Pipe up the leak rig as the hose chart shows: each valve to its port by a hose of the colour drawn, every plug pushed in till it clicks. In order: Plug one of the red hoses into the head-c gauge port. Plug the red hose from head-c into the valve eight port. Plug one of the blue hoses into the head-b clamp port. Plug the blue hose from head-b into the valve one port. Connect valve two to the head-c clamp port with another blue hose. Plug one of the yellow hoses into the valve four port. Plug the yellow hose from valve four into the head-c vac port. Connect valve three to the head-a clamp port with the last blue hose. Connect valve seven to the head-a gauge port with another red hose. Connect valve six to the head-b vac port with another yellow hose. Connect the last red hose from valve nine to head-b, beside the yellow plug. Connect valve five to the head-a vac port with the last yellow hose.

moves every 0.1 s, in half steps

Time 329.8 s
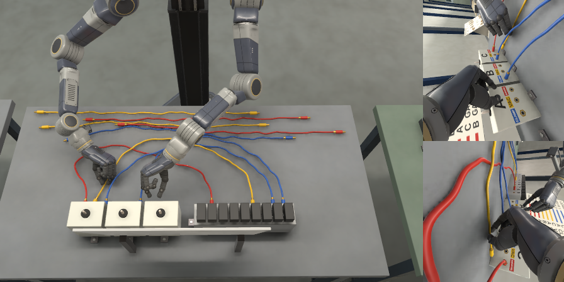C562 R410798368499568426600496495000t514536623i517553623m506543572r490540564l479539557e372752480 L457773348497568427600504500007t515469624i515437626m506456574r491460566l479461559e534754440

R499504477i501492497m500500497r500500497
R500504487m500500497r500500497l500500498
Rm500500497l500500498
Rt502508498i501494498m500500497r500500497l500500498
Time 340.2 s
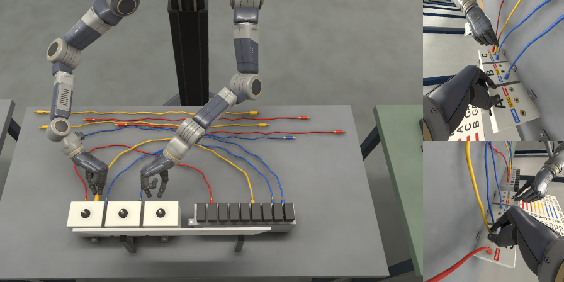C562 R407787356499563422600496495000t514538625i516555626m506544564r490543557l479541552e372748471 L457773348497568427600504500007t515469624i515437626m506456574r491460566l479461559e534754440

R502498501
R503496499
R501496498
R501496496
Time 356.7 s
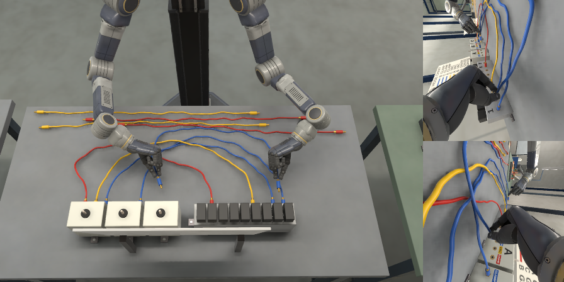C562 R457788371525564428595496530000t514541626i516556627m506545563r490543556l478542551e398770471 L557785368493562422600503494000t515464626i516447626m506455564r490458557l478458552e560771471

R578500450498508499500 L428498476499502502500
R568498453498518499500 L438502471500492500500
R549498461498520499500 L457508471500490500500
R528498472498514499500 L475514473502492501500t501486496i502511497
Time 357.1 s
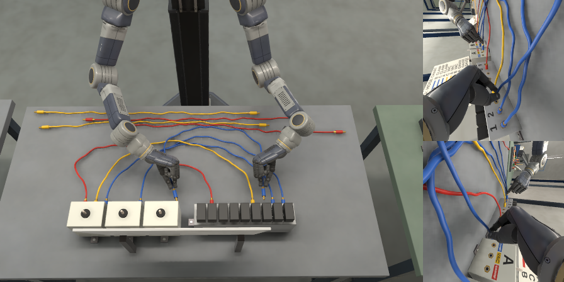C562 R470788361517564425598496520000t514541626i516556627m506545563r490543556l478542551e403766461 L546786361496563422600504498000t515464626i516447626m506455564r490458557l478458552e556772469

R511498480500508500500 L490516480i502510497
R502500488t503519494i504478492m500501499 L496510488503498499500
R499500496t502514496i503483495 L499504496
R500498500498502499500t502512496i503484495
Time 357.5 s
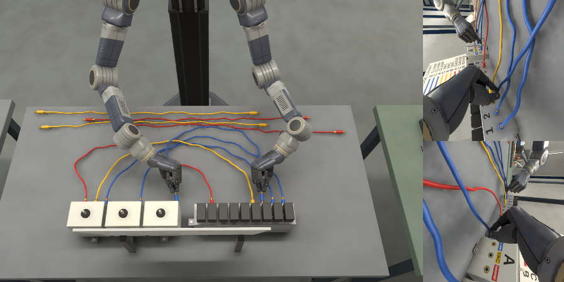C562 R471788358516564425598496517000t514541626i516557627m506545563r490543556l478542551e404765458 L545788358497564423600503500000t515463625i517446626m506455564r490458557l478458552e555771467

Rm500499501l500499501
Rr500499501
hold
Rm500500501
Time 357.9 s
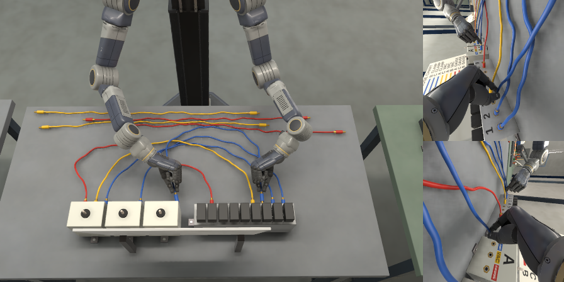C562 R471788358515564425599496517000t515540626i517557627m506544564r490542557l478541552e404765458 L545788359497564423600503500000t515463625i517446626m506455564r490458557l478458552e555771467

hold
hold
hold
R499498504500502500500 L499498502
R496494501500514500500e495500503 L501494498
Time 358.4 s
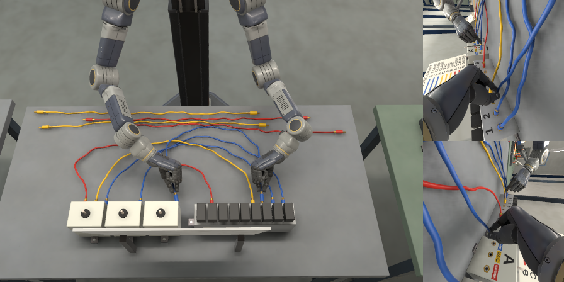C562 R471788358514564424599496515000t515540626i517557627m506545564r490542557l478541552e404765458 L545788358497564423600503500000t515463625i517446626m506455564r490458557l478458552e555771467

R494490498500524500500 L500490494498502499500
R497492497498520499500 L501490492
R500494494498512499500 L501494492
R501496492500508500500 L501496492
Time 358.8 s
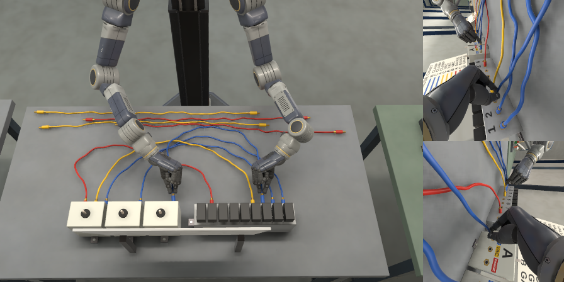C562 R470787357504564423600496502000t515540626i517557627m506545564r490542557l478541552e404766460 L546787356497563423600503499000t515463625i517446626m506455564r490458557l478458552e556770465

R501498492500506500500 L499498491
R506500494500514500500 L500498494499502502500
R512498496498524499500 L502498494
R516496497498526499500 L502498494498502499500
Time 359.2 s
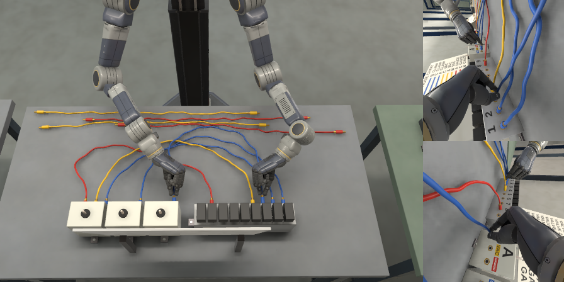C562 R471787355494563423599496489000t515540626i517557627m506545564r490542557l478541552e407767459 L546787355495563423600504497000t515463625i517446626m506455564r490458557l478458552e557769463

R512498496498522499500 L502498494498502499500t501486496i502513496
R504500493 L500500494t501484495i502515495m500500499r500499499
R500500494499504502500t501513496i502483494l501500500 L498500493t501483494i502516494l501500499
Rt501515496i502482494 Lt501481493i502518493
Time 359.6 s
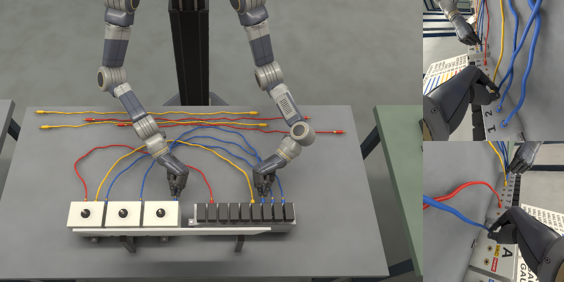C562 R473787354488563423598496481000t515541626i517557627m506545564r490542557l478541552e411768459 L546787354495563422600504497000t516462626i518446627m506455563r490457557l478458551e557768462

Rt501516495i502480493m500500499r500501499 Lt501480493i502519493r500500499
Rt502518494i503478492 Lt499479493i499520492
Rt503519493i504477491l500501499 L500500500t497479492
Rt503521492i505475490 Lt500481493i501518493
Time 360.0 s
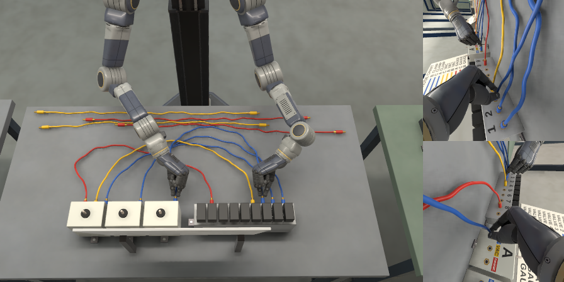C562 R473787354488563424598496481000t514541626i516557627m506545563r490543556l478541551e411768459 L546787354495563422600504497000t515462626i517446626m506455563r490457556l478458551e557768462

Lt501483494i502516494l500500501
Lt502482494i503517494m500500501r500500501
L499498497t502481493i504519493
Rt503524491i505472488 Lt502480493
Rt504529488i506466485 Lt502478492i504520492
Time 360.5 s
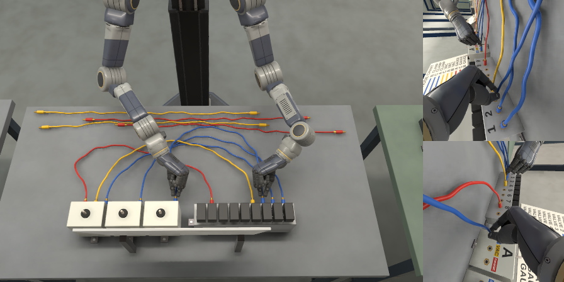C562 R473787354488563424598496481000t514541625i516557627m506545563r490543556l478542551e411768459 L546787354495563423600504497000t515463626i516447626m506455564r490457557l478458552e557768462

R497498497t505530487i507466484 L499498496t502477491i504521491l501501501
R497498491t504530487i506465484 L499498489t502476491i504522491r500501501
R497498484 L499496485t503475490i505524489
R496498480 L500494481498500499500t501481493i503519493m500501501
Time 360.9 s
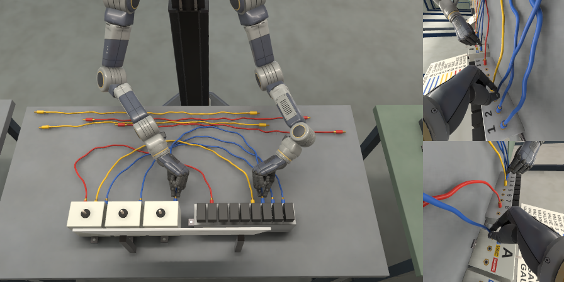C562 R473787354488563424598496482000t514541626i516556627m506545563r490543556l478542551e411767458 L546787353495563423600504496000t515462625i516446626m506455564r490458558l479459552e557767461

R495498477t503525490i505472488 L501496477t501487496i502513496m500501502r500500501l500500501
R495498477t502519493i503477491m500500501r500499501l501499501 L502498475t500488496i501512496m500501503r500500502l500500502
R495498477t502513496i503483495m500500502r500499502l501499502 Lm500500503r500501503l500501502
R494500487t501512497i501484495m500499504r500499503l501498503 L501500492t500487496m500500503l500501502
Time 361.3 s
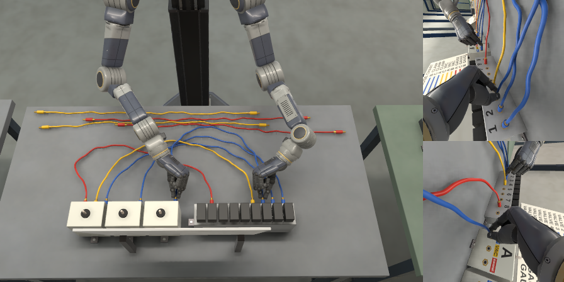C562 R473786352488564424598496482000t516541626i519557627m506545564r490542557l479541552e411766456 L546787352494563423600504496000t515464626i516447626m506456567r490458560l478460554e558766459

R496504499t499512496m500499504r500499503l500499503 L500502500
R496502501m500499503r500499503l500499503 Lr500500501
Rm500500502 L501500498m500500501l501500501
hold
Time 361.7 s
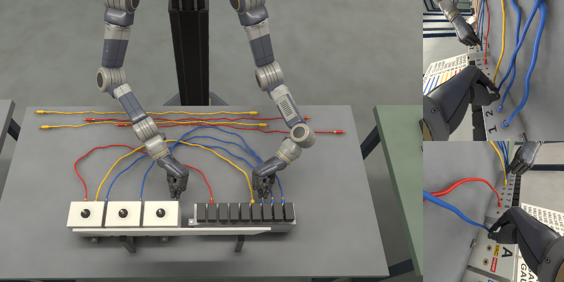C562 R473787353488564424598496482000t514540626i516556627m506543568r490541561l478540555e411767457 L546787352495563422600504496000t515464626i516447626m506456569r490459562l478460556e557767460

Rm500500501r500500501
R500500500500500500500m500500501 L500500500500500500500t501485496i502511496
Li502513496
R498500499t502513496i503484495 Lt501483495i502514495m500500499r500500499l500500499
Rt502515495i503483494 Lt501482494
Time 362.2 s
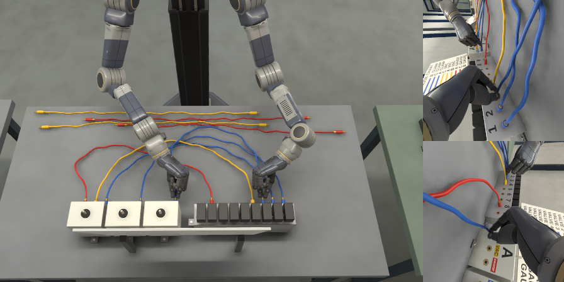C562 R473787353488564424598496481000t514540626i516556627m506544570r490541562l478540556e411767458 L546787352495563423600504496000t515463626i516446626m506456570r490459562l479460556e557767460

Rt502516495i503482494m500500499r500500499 Lt501482494i503517494m500500498r500500498l500499499
Rt502517495i503480493 Lt502481493i504519493l500499499
R499498502t502518494i503479492l500500499 L499498502t502480493m500500498
Rt502519494i503478492m500500499r500500499 Lt502478492i504520492l500500499
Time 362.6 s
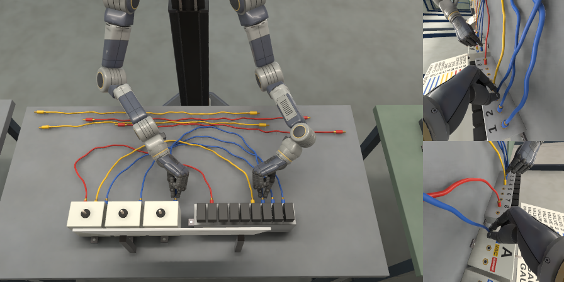C562 R473786353488563424598496481000t516541626i520556627m506544569r490541561l478540556e411767458 L546787353495563423600504496000t515463626i516446626m506456567r490459560l478460555e557767461

R499502502t500520493i500477491m500500498 Lt502477491i504521491r499499499
Rt502521492i503475490r500501498l501501499 Lt502476491i504522491m500500499l500500499
Rt503522492i505474490 Lt503475490i505524490r500499498
Rt503523491i505473489m500501499l500501499 Lt503474490i505526489m500499498l501499499
Ri505473489l500500499 Ll500499499
Rt503516494i504480492m500500501r500499501l500500501 Lt502481493i503518493m500500501r500501501l501500501
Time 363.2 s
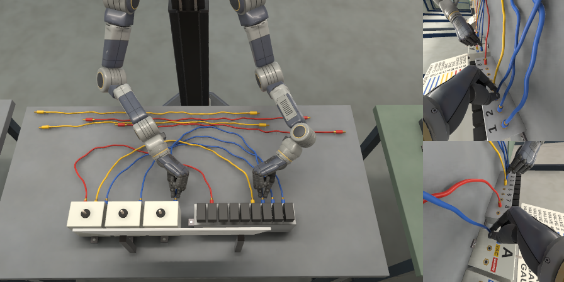C562 R473787353488564424598496481000t514541626i516557627m506544566r490542559l478541554e411767458 L546787353495563422600504496000t515463626i516446626m506455565r490458558l478459553e557767461

Rt502502498i501494497m500499505r500499504l501498503 Lt501495497i501503498m500501505r500500503l501502503
Rt500492499i498503498m500500506l500499503 Lt500504498i499491500m500500506r500502506l501503504
Rt498490499i496504498m500500506r500500504 Lt500506499i499493499m500500506r500501504l500501505
Rt499490499i497505498l500500502 Lt500507500i499493499m500500505r500500503
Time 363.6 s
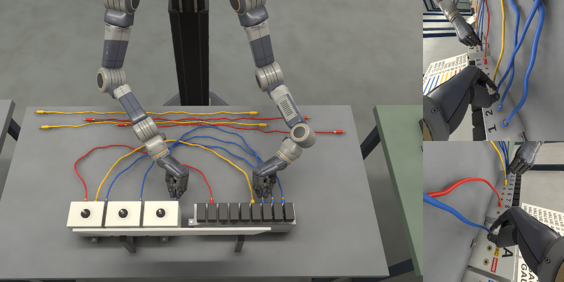C562 R473787353488564424598496481001t515536625i516559625m506544572r490541563l478540557e411767458 L546787352495563422600504496002t515465624i516441626m506456571r490460563l479461557e557767461

Rt500495500i499503500r500500502 Lt500504500i500497499r500500502
Rt500499500r500500502l500500502 Lt500501500i500499500r500500502l500500501
R499496502r500499501
R497490501r500499501 L499490502r500500501
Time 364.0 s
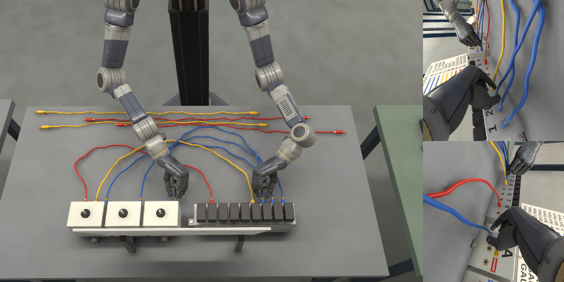C562 R473787353488564424598496481007t515531624i515562625m506544574r490541566l478539559e411767458 L546787352495563422600504496007t515469624i516438625m506456574r490459565l479461559e557767461

R496480505498502499500t500501500l501500501 L503476505
R491464520498504499500 L511460523500494500500
R485456537500508500500 L524452542500486500500
R473460556501518498500 L544460559500476500500
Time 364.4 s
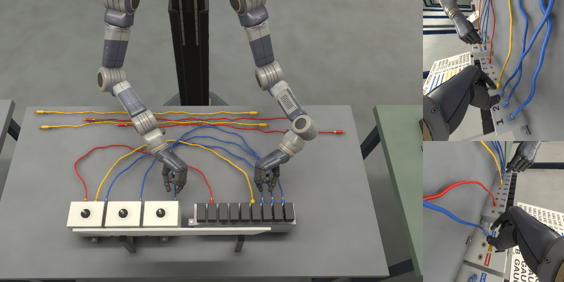C562 R471780356486563424598496479006t515532624i515562625m506544574r490540566l479539560e411769460 L549780357498563422600504501006t515468624i516438625m506456574r490459566l479461559e558769464

R462472570503526499500 L558474566501470503500
R457484572502530501500 L563490565501466503500
R458494570502532501500 L561498558502464501500
R457502566503532499500 L558502555502462501500
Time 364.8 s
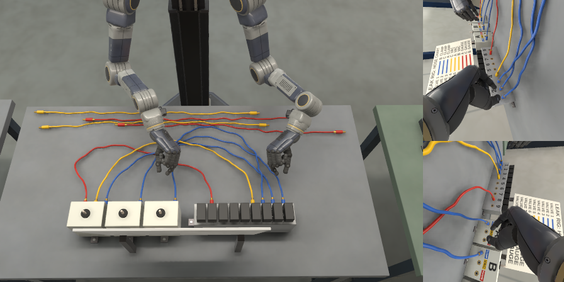C562 R463776370473564428592495462006t515532624i515562625m506544574r490540566l479539560e415776475 L561776369514564424597505522006t515468624i516438625m506456574r490459566l479461559e554775476

R458504562503532499500 L554502552502462501500
R461504561502532501500 L553502549502464501500
R463502559500532500500 L551502549502464501500
R463502559501532498500 L551502549502464501500
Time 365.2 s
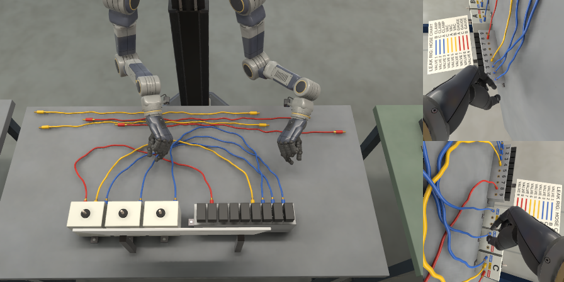C562 R454777383458565437581495441006t515532624i515562625m506544574r490540566l479539560e421781490 L574777380534565432587505548006t515468624i516438625m506456574r490459566l479461559e548779485

R464504558503534499500 L552502547502464501500
R462506557502532501500 L550502546502462501500
R462506557502532501500 L550504546502462501500
R462508557502532501500 L551506549502464501500
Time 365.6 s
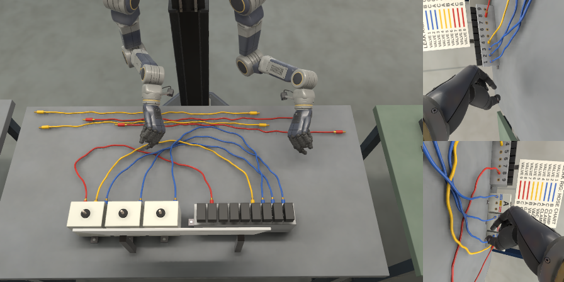C562 R444778398443566451562495421006t515532624i515562625m506544574r490540566l479539560e426781502 L588778392553566446568505573006t515468624i516438625m506456574r490459566l479461559e542781491

R464510558503532499500 L553508549502464501500
R461514561503532499500 L557512551502464501500
R458518564502532501500 L559516551502464501500
R455524565502530501500 L562522554502462501500
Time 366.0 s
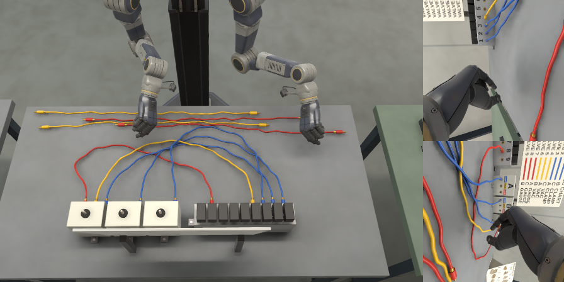C562 R435781411434568467541495409006t515532624i515562625m506544574r490540566l479539560e432779516 L601781403564567463546505589006t515468624i516438625m506456574r490459566l479461559e538781495

R454526567501530498500e536470582 L563526557502464501500
R458526562501526498500e535466577 L561528556501470503500
R463524553502518501500 L555524550500476500500
R473518537502510501500 L539518536500486500500
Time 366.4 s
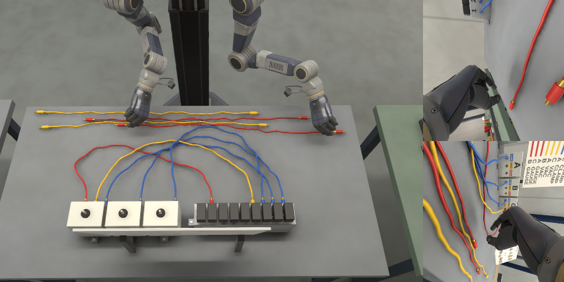C562 R427787425430568480524496403006t515532624i515562625m506544574r490540566l479539560e439772533 L614787415570568480524504597006t515468624i516438625m506456574r490459566l479461559e535781497

R484510524 L522510522
R492506512 L511502510
R496502505 L501500503501500498500
L497498501
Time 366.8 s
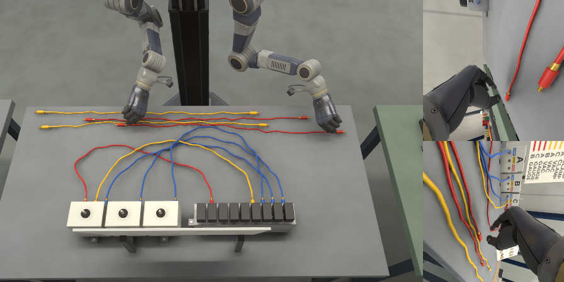C562 R424788428430569481522496403006t515532624i515562625m506544574r490540566l479539560e440769537 L618789418571568481522504598006t515468624i516438625m506456574r490459566l479461559e535781497

hold
hold
hold
hold
R511504499
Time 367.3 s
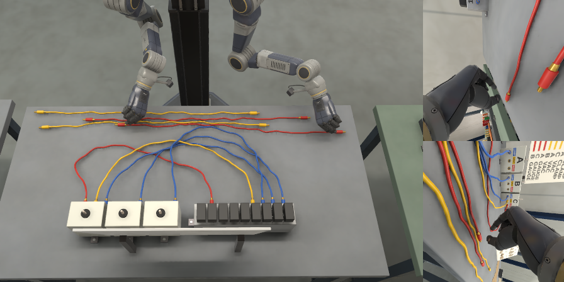C562 R424788428430568481522496403006t515532624i515562625m506544574r490540566l479539560e440769537 L618788418571568481522504598006t515468624i516438625m506456574r490459566l479461559e535781497

R526510498
R539516496
R549522493
R542528493
